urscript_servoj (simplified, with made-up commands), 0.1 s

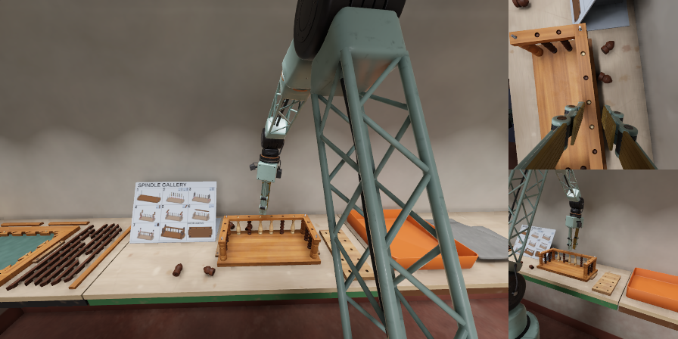R joints 12 24 105 6 51 -72, 721 -125 1022, 3 8 -100, 83 -56 -2, 37. Torso joints 11. Base. Head -21 20. Camera 67 176 1482, 88 -34 -34, -36 -93 0
servoj([0.2179, 0.4122, 1.8279, 0.1031, 0.8938, -1.2569])
rq_move(201)
set_torso([0.011])
set_base([0.000, 0.000, 0.0000])
set_head([-0.3664, 0.3493])

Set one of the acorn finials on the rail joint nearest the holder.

servoj([0.1947, 0.4246, 1.7935, 0.0812, 0.9207, -1.0514])
set_base([0.000, 0.000, 0.0001])
